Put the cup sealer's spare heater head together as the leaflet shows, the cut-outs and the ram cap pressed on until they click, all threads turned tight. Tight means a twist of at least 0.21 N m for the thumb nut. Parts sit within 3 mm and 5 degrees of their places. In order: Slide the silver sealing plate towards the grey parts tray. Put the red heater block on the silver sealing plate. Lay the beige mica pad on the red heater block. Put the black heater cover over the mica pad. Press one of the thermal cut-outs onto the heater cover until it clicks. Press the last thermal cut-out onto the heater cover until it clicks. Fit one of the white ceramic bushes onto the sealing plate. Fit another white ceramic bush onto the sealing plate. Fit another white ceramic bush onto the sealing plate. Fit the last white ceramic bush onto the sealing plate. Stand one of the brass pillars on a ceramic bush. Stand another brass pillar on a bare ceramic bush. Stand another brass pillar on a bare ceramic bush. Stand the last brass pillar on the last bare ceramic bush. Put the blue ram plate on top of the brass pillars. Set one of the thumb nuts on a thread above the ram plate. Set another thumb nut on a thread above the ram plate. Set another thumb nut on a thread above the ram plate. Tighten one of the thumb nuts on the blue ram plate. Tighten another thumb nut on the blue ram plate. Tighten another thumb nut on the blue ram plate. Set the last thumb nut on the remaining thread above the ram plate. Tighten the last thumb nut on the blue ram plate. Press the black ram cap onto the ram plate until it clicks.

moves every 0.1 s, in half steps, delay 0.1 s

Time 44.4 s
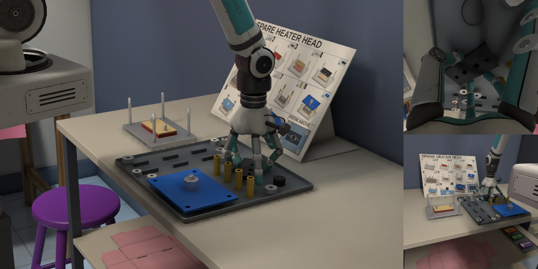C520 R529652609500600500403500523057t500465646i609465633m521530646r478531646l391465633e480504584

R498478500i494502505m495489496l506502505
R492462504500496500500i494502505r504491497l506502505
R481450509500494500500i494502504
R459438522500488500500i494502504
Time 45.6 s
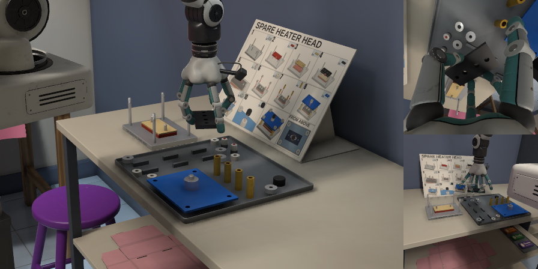C520 R497627633501600500401500487056t500465646i594469643m521530646r479531646l400468640e452483591

R429488580502472502500
R433494584502472502500
R437500586500470502500i497501501
R441510590500472502500
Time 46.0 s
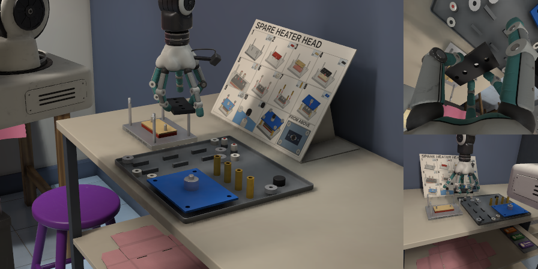C520 R482626651501600500406500466056t500465646i593470644m521530646r479530646l400468640e445484599

R447524585502474500500
R460542566502480500500
R475554544502486502500
R489552519
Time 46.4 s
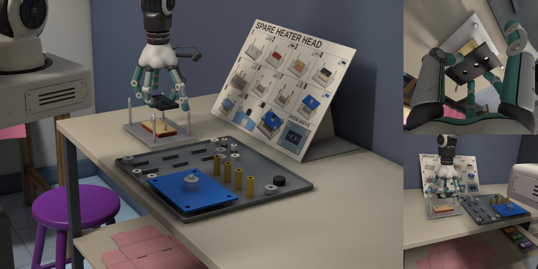C520 R471633667500600499413500451056t500465646i590471644m521530646r479530646l400468640e442493610

R498540502i499500501m497488497r502491498
R500520496
R500504496
hold
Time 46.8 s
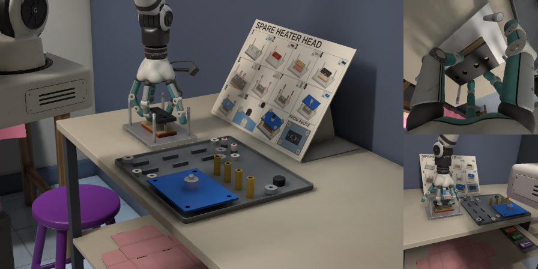C520 R470640669500600500414500449056t500465646i590471645m522529646r479530646l400468640e443496613

hold
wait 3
R502498496
hold
hold
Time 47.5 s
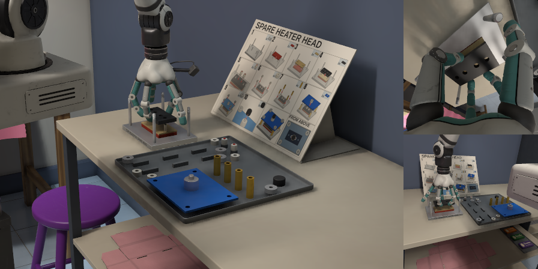C520 R471640669500600500414500449056t500465646i589471645m522529646r479530646l400468640e444496613

hold
Rr501490497
hold
R500496498
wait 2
R500502498
R500506500500502500500m498488496r501491498
R502510502500504500500
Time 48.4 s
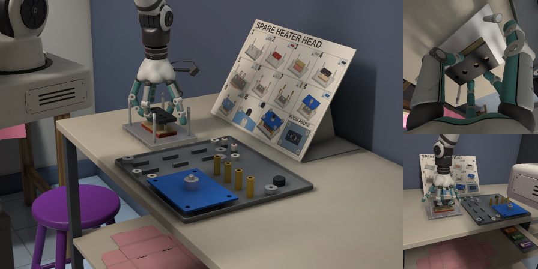C520 R471641669500600500414500449056t500465646i589471645m521529646r479530646l400468640e444497613

R502512500
R500516498
R500516498
R500516498
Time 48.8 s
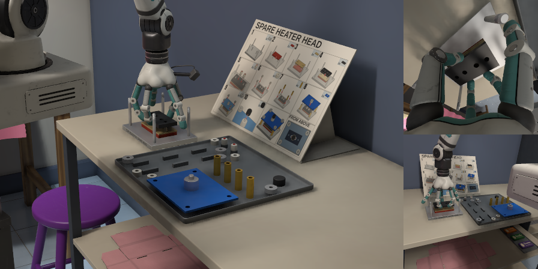C520 R471644669500600500413500451056t500465646i589471645m522529646r479530646l400468640e445500615

R500512498
R500506496
hold
hold
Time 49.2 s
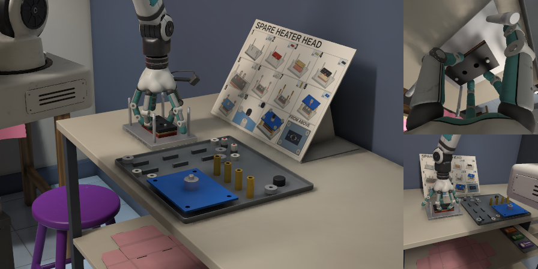C520 R471646669500600500413500451057t500464647i589471645m522530646r478531646l400468640e445501616

Rt500507498m499494498r500496499
Rt500501500m500500501r500499500
Rt500499500m500501500r500501500
R500500498m501500500r499501500
Rt500499500m501500500
Rm501501500r499501500
Rt500496500m503504500r497503500
Rt500495500m504504500
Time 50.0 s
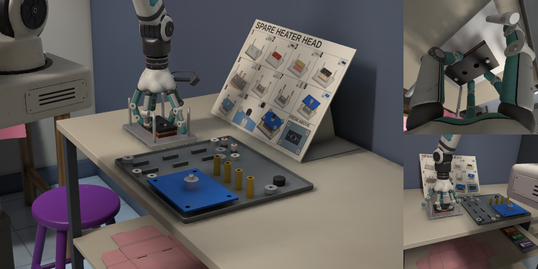C520 R471647669500600500413500451061t500462647i589471645m522531646r478532646l400468640e445501616

Ri504499498m502502500l498499498
Ri513496492l493498495
R500486496i518494489l493497494
R500466496i517494488l491497493
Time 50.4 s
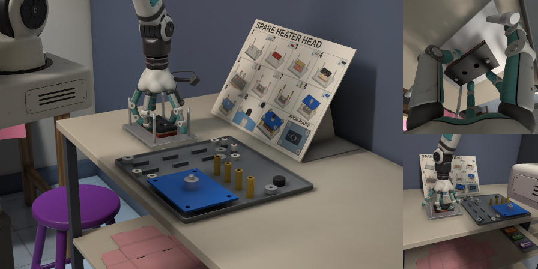C520 R471647669500600500413500451069t500458647i596469642m525534646r475535646l397467638e445500615

R504440496i511496491l493497493
R512420491l494498495
R521418485i505499495
R533430478
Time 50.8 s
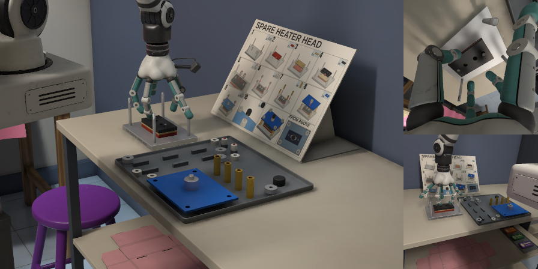C520 R473633668500600500413500451069t500458647i607465634m525534646r475535646l388464630e443491608

R539450476
R535470478i505498495
R523486485
hold
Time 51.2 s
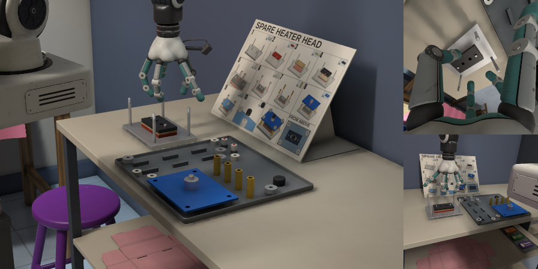C520 R480624664500600500413500451069t500458647i608465633m525534646r475535646l388463630e445487603

R502498496i502499498l500500499
hold
Rl499500499
R510496493t500504500i505499496m498497500r502497500
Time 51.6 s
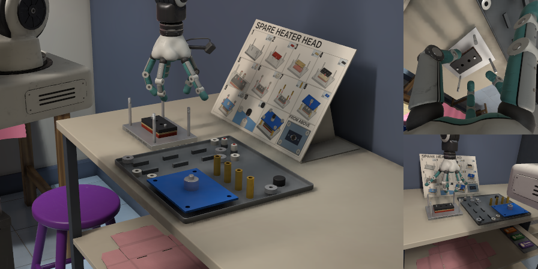C520 R481624664500600500413500451069t500458647i608465634m525534646r475535646l390464632e445487603

R523494485t500507500m496495500r504494500
R541496474t500510500m494492500r505492500
R558504465t500511500i503499497m493491500r506491500
R570514458t500511500m493490500r507491500
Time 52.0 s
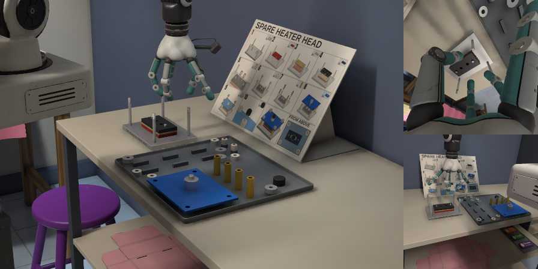C520 R487624661500600500413500451054t500466647i611464631m521528647r479529647l389464631e449488601

R577522455t500511500m493490500r507490500
R577528455t500506500m494491500r507490500
R576536455500500498500t500506500m497496500r503496500
R566540460t500502500r502498500
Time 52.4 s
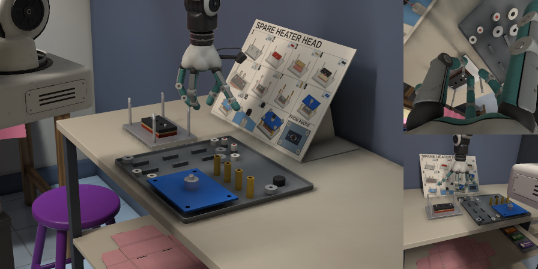C520 R504629652499600500413499451029t500477647i611464631m513518647r487518647l389464631e459493599

R552542467t500506498i501499499m497496498r503497498l499500499
R535538476t500502500i502499498m499498500r501498500l498499498
R519532487t500504499m498497499r502497499l499499498
R508522494t500506497i499500501m496496497r503495497l501500501
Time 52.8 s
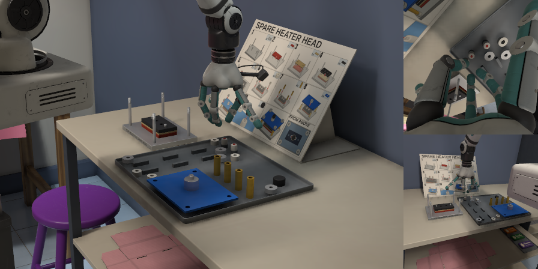C520 R514638646500600500413500451022t500482646i611464631m511515646r489516646l389464631e465500600

Rt500499500i501500499m500501500r500500501l498499498
Rr499501501l496499496
R498498498l497499497
Ri503499497m501501501
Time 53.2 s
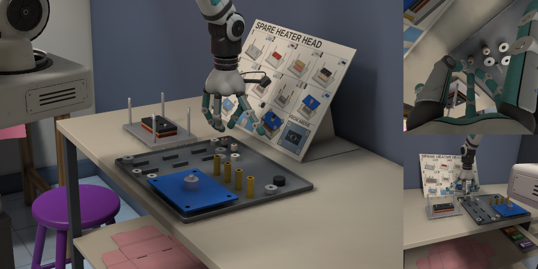C520 R515640646500600500413500451020t500482646i611464631m511515646r489515646l389464630e466501600

Ri503499497l498499498
Rl497499497
hold
Rl499500499
Rl499500499
hold
R500504498
R502518498
R502526498
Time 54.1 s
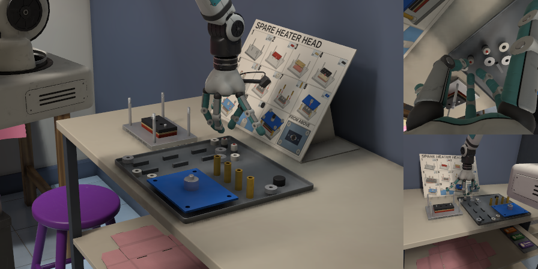C520 R514641646500600500413500451022t500481646i612464630m511516647r489515647l389464631e467502600

R500526498
R498522498
R500518498
R500514498
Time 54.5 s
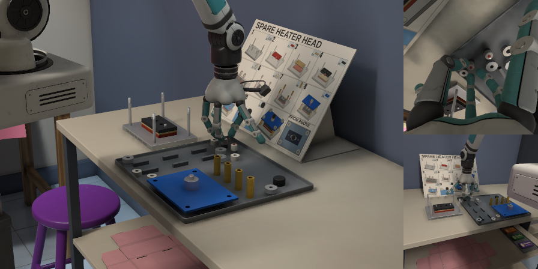C520 R515647646500600500413500451022t500481646i612464630m511515647r489515647l389464631e468505602

hold
hold
hold
hold
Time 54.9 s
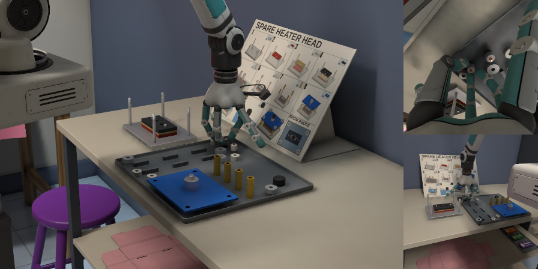C520 R515649646500600500413500451022t500481646i612464630m511515647r489515647l389464631e468506602

Rt500503500i501499499m498497500r502497500
Rt500504500m497496500r503496500
Rt500505500m497496500r503496500
Rt500505500i501500499m497496500r503496500
Rt500503500m497496500r503496500
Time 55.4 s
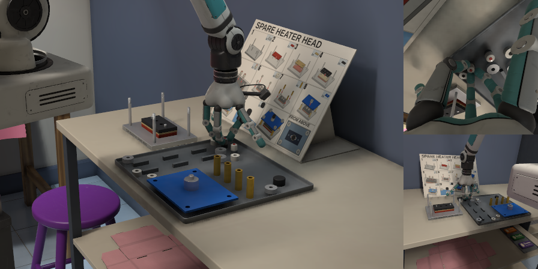C520 R515649646500600500413500451014t500485647i612463630m509512647r491512647l389464631e468506602

Rt500504497m497496497r503496497
Rt500513492i498501501m492489492r508489492l501500501
Rt500522485i496501504m488484486r512484486l504501503
R500494496t500523484i494502505m488483486r512483486l507502505
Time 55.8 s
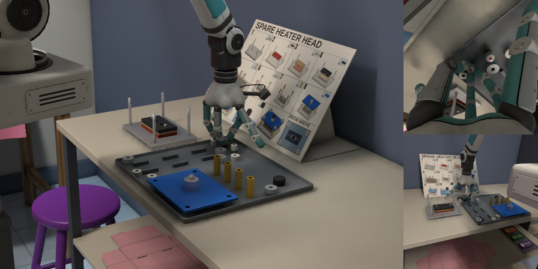C520 R515649646500600500413500451010t500487646i608465634m508510646r493510646l391464632e468506602

R500484496t500523484i494502505m487483486r512483486l507502505
R494472496i495502504r512484487l506502505
R484460495t500517489i494502504m490487490r509488491l506502504
R459454492t500516491i496501502m491488492r509489492l506502504
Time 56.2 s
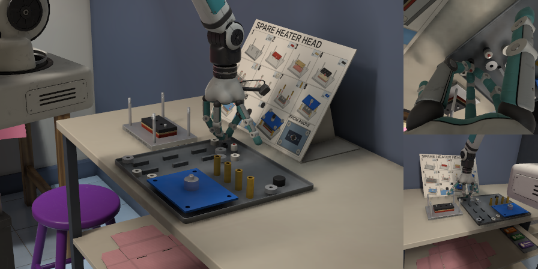C520 R513644646500600500413500451009t500487646i602467639m507510646r493510646l398467638e466502601

R429456490i497501502l506502504
R406464496t500516490i495502503l507502504
R396468508
R399470526
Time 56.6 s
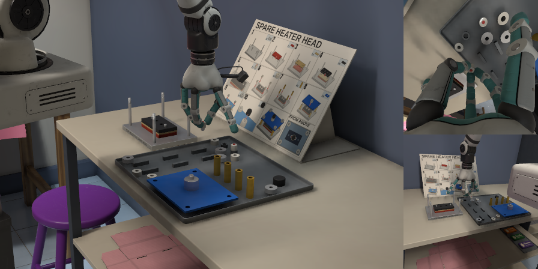C520 R495635646501600500413501451010t500487646i596469642m508511647r493510646l406469643e455491599

R404476544t500518488i497501502m490485489r510486490l503501501
R413484561t500520486i497501501m488483487r511484488
R427492578t500522484m487482485r512483486l503501501
R443502584t500520487m488484487r511485488l502501501
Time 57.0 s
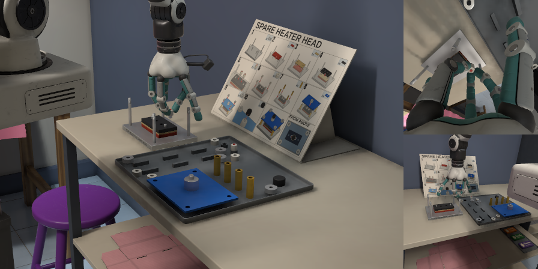C520 R476632658501600500413501451010t500488646i592470644m508511646r493510646l410470644e445489604

R461516580t500518488i497501501m489484488r511486489
R475528560t500516490m491486490r509487491
R486532535
R495524512t500519488m489484488r510486489
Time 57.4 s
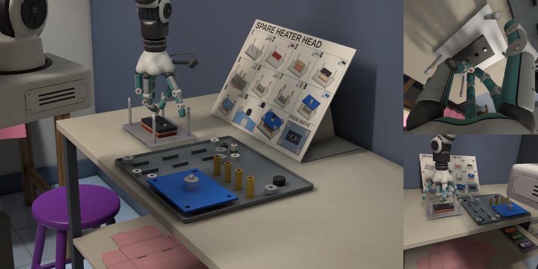C520 R470638672500600499413500451010t500487646i590471645m508511646r493510646l411471645e442496613

R498510502t500516490m491487490r509488491
hold
hold
Rm491487491
hold
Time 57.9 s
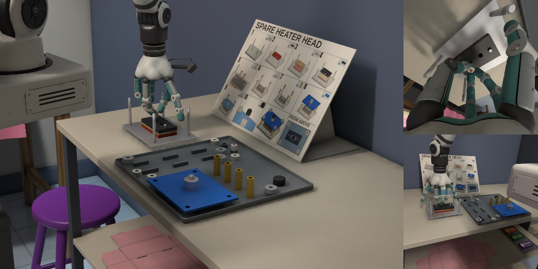C520 R469639672500600500413500451010t500487646i589471645m508511646r493510646l411471645e442497614

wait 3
R502502500
R502508502
R502514500
R500516498
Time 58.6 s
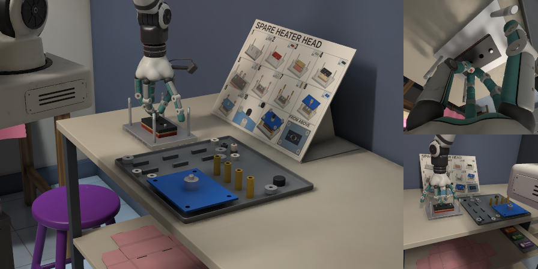C520 R470640673500600500413500451010t500487646i589471645m508511646r493510646l411471645e443499615

R500514498
R500512498
R500514498
R500518496t500518489m489485489r510487490
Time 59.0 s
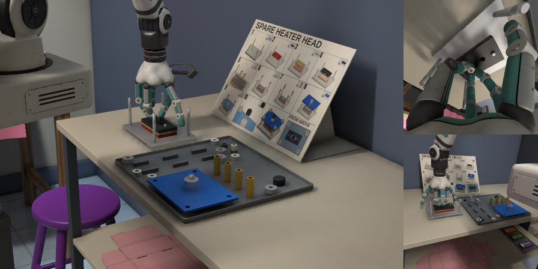C520 R470643673500600500413500451010t500487646i589471645m508511646r493510646l411471645e443500616

R500518496t500520487m488483487r511485489
Rt500522485m487482487r512483487
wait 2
R500508496m487482486
R500500496
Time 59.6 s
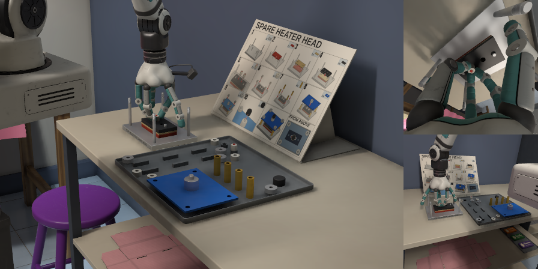C520 R470644673500600500413500451009t500488645i589471645m508511646r493510646l411471645e443501616

R500494496
R500490496
R500490496t500520487m488484488r511484488
Rt500515490i499500501m491487491r509488491
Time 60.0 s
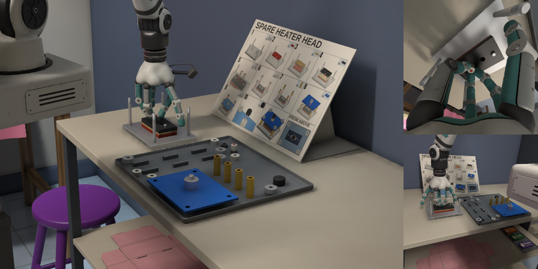C520 R470643673500600500413500451009t500488646i589471645m508511646r493510646l411471645e443500615

hold
hold
Rt500516490
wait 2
R500500498t500508496m495493496r505494496
R500504498t500500499m500499500r500499500
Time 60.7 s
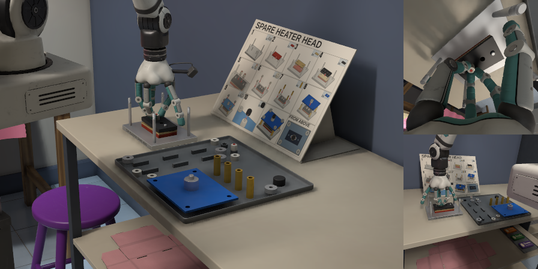C520 R470642673500600500413500451010t500487646i589471646m508511646r493510646l411471645e443500615

Rt500499500m500501500r500501500
Rm500501500r500501500
Rt500500499m500501499r500501499
Rt500499499m501501499r499501499
Rt500497499m502502499r498502499
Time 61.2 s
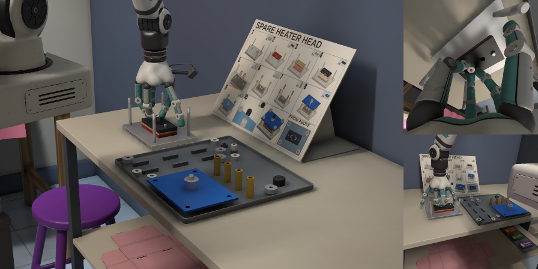C520 R470643673500600500413500451014t500485646i588471646m509513647r492512646l411471645e443500616

R500494498
R500474496t500499500i506498497r498502500l494498497
R500450496t500499501i513496492r498502501l487496492
R504430496500504500500i517495490m500501501l487496492
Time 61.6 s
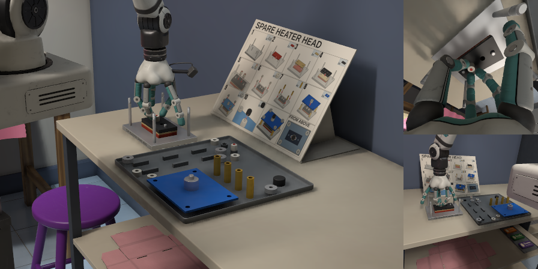C520 R470640673500600500413500451019t500482645i591470644m511514646r490514646l409470644e442497613

R507426490500510500500t500499501i515495490l487496492
R519446483500522500500i512496491l490497493
R529472476500534500500l491497493
R533490474500540500500l493498494
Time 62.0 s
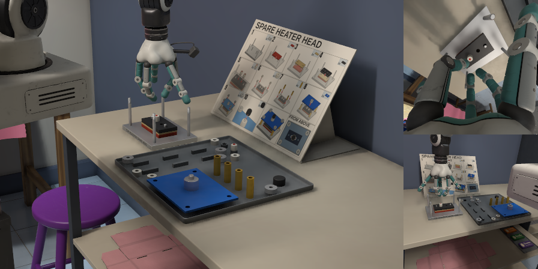C520 R473627671501600500408501461022t500481646i609465633m511515647r489515646l393465634e442490607

R533494474500540500500i503499497
R530494472500538500500
R530494472500538500500
R532496472500540500500i503499497
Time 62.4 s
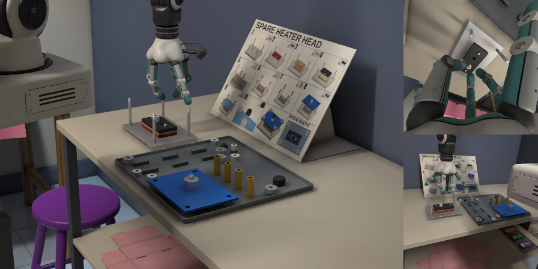C520 R480626666500600500401500490022t500481646i611464631m511515647r489515646l388464630e445489604

R533498474500540500500i503499497
R533498474500538500500
R531498474500538500500
R532498472500538500500
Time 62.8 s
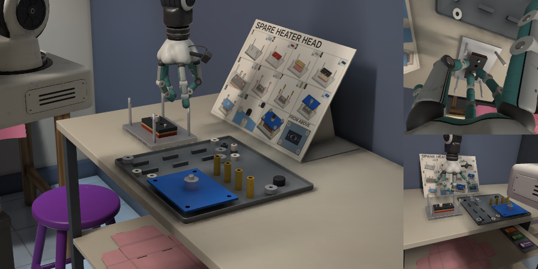C520 R487626661500600500402500519022t500481646i611464631m511515647r489515646l388464629e449489602

R532500472500538500500
R532500472500540500500
R531500474500540500500
R531502474500538500500
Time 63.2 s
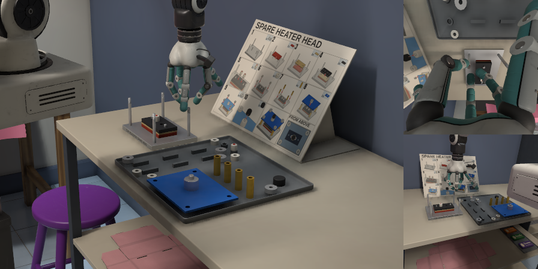C520 R494626656500600500412500547022t500481646i611464631m511515647r489515646l388464629e452489600

R532502472500538500500
R532504472500540500500
R533504474500540500500
R533504474500538498500
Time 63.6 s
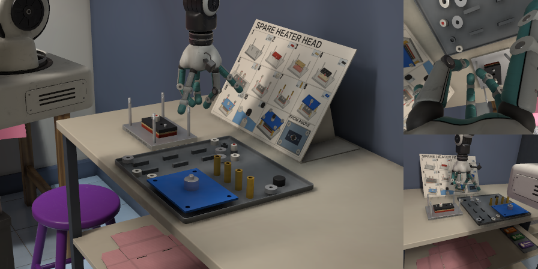C520 R501627650500600500429500571022t500481646i611464631m511515647r489515646l388464629e456490598

R532504472500538498500
R530506472500538500500
R531508474500538500500
R533512474500540500500
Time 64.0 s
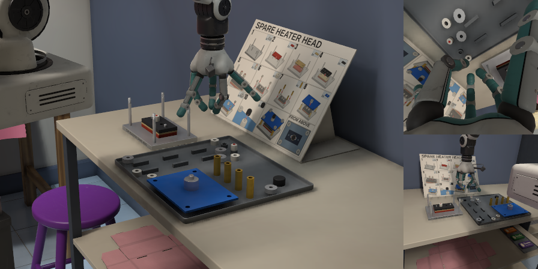C520 R508629645500600500452500588022t500481646i611464631m511515647r489515646l388464629e460491596

R532514472500540500500
R532516472500538500500
R531518474500538498500
R529524476500536498500
